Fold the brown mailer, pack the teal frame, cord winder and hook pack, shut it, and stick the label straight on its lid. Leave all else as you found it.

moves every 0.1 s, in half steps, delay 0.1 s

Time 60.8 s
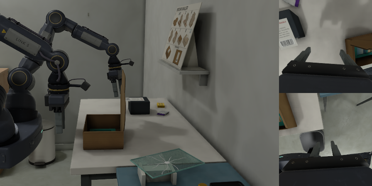C514 R437592489500600500508500400035e371493476 L479593631517598490481493402101e396502638

L533494510501502497500
L511496502
hold
hold
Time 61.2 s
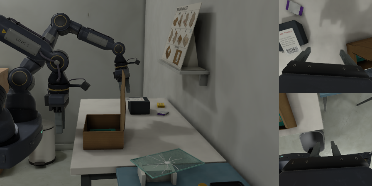C514 R437592489500600500508500400035e371493476 L485592633518598490479493402101e402506638

hold
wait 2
L498498497
hold
hold
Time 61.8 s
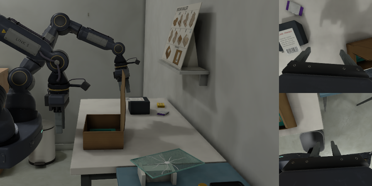C514 R437592489500600500508500400035e371493476 L485592632518598490480494402101e402505638

hold
B504502500
B515507502
B530514503
B541519505
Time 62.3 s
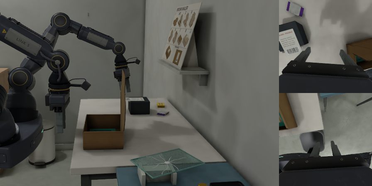C514 R440592491501600500508500400035e377493479 L488591634518598490480494402101e407505641

B545521505
B541519505
B530514503
B515507502
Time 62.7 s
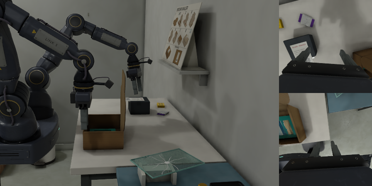C514 R458592501500600500509500400035e391493487 L503593645518598490481493402101e419506649

L493494497
hold
hold
hold
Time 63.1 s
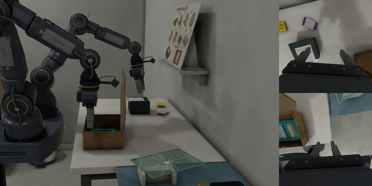C514 R460592503500600500510500400035e394493489 L505591647518598490481494402101e422505652

hold
hold
hold
L469502489501504497500
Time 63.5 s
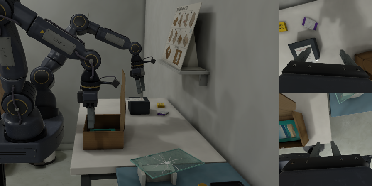C514 R461592503500600500510500400035e395493489 L506592648518598490481494402101e422505652

L439506480498508494500
L409508471499510491500
L396510468499512491500
L384512461499514491500
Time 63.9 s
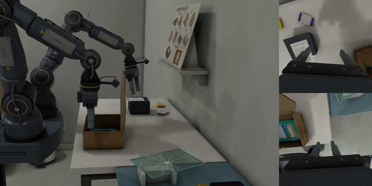C514 R461592503500600500510500400035e395493489 L496593644521597489477494403101e413501652

L381514460498516489500
L381518463498520487500
L397520474499522484500
L476518506500516488500
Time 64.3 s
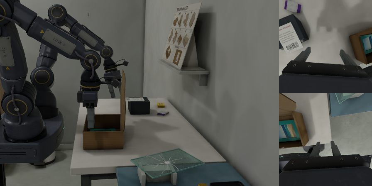C514 R461592503500600500510500400035e395493489 L472596636528595486465496406101e392494650

L559516540498510494500
L612514558499504498500
L620512560499504498500
L616508558501504497500
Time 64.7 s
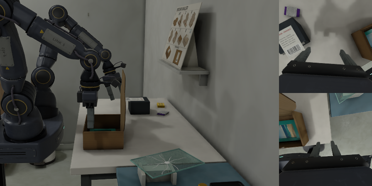C514 R461592503500600500510500400035e395493489 L478600642533593482457498410101e398496653

L614506557499502496500
L618508560499502496500
L616508558501502497500
L619510558502502496500
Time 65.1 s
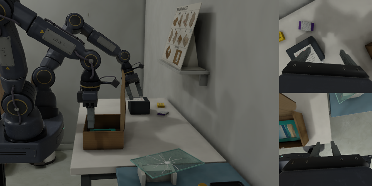C514 R461592503500600500510500400035e395493489 L502602654534592481455498411101e416506659

L614512555501502494500
L602524543
L582536528501502497500
L556544509
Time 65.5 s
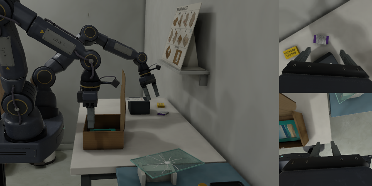C514 R461592503500600500510500400035e395493489 L526605665535592481453499412101e434522663

L531544496
L515528493
L504510495
L499498498
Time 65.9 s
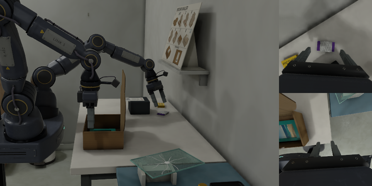C514 R461592503500600500510500400035e394493489 L534614666535592481453500412101e442531662

hold
L499500498
L504514495
L509530492
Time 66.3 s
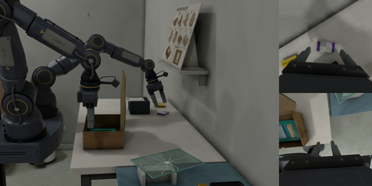C514 R461592503500600500510500400035e395493489 L534614666536591481453500412101e442531662

L512540490
L513538491
L512532492
L508524495
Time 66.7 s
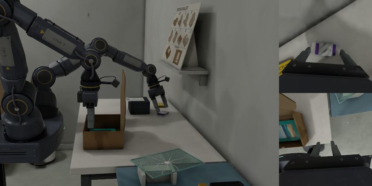C514 R461592503500600500510500400035e395493489 L537623664536591481453500412101e446538662

L504514495
hold
hold
L498496501499502498497
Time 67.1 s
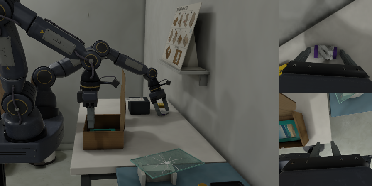C514 R461592503500600500510500400035e395493489 L539625663536591481453500412101e447539661

hold
L498498501500500500500
hold
hold
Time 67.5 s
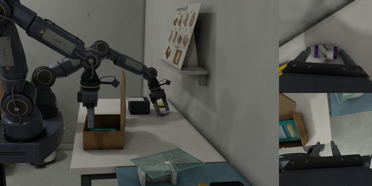C514 R461592503500600500510500400035e395493489 L539625663536591480452500412101e447539662

hold
L499498498500500500497
L499498498500500500497
hold
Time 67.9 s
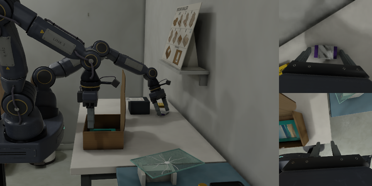C514 R461592503500600500510500400035e395493489 L539625663536591481452500412097e447539662

L497498499500500500497
hold
L497498499500500500497
hold
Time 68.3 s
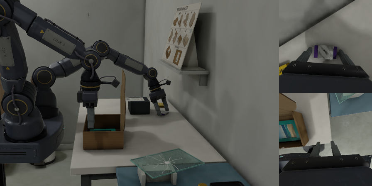C514 R461592503500600500510500400035e395493489 L539625663536591481452500412092e447539661

L498498501500500500497
hold
L499498498500500500497
L499498498
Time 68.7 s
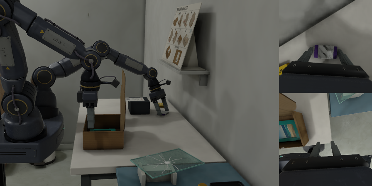C514 R461592503500600500510500400035e395493489 L539625663536591481452500412086e447539662

L497498499502500499497
hold
L497498499499500498497
hold
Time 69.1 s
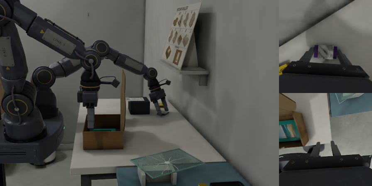C514 R461592503500600500510500400035e395493489 L538625663536591481452501412078e447539662

L500498500500500500497
hold
hold
hold
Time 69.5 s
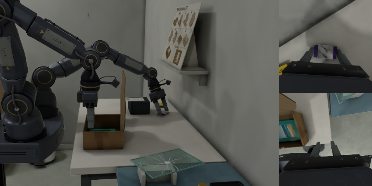C514 R461592503500600500510500400035e395493489 L539625663536591481452500412078e447539661

hold
L489478502
L479454504
L469436485
L460432457500502500500
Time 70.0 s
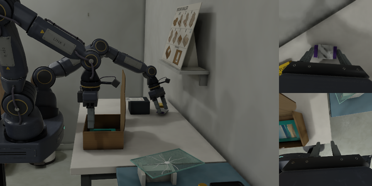C514 R461592503500600500510500400035e395493489 L537621664536591481452500412078e445536662

L456436426
L452440407500502500500
L447444396501504502500
L440450401501504502500
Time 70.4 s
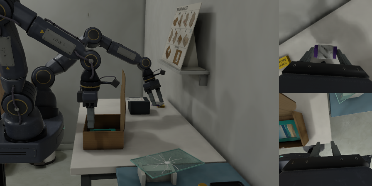C514 R461592503500600500510500400035e395493489 L528608650536591480452501413078e437520657

L424456409500506500500
L405466428500510500500
L389478451499514503500
L381490468501514504500
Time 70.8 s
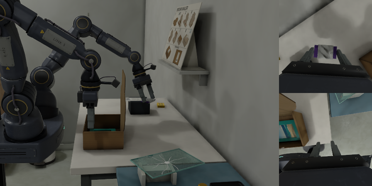C514 R461592503500600500510500400035e395493489 L513599632535591480448501415078e425506651

L374496479501514502500
L370498484501516502500
L368500488501516502500
L371500486501516504500
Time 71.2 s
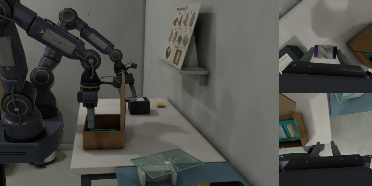C514 R461592503500600500510500400035e395493489 L484598626531592477438501422078e401496651

L374500479501516504500
L380502466501520502500
L407502434501528502500
L438502404498534501500
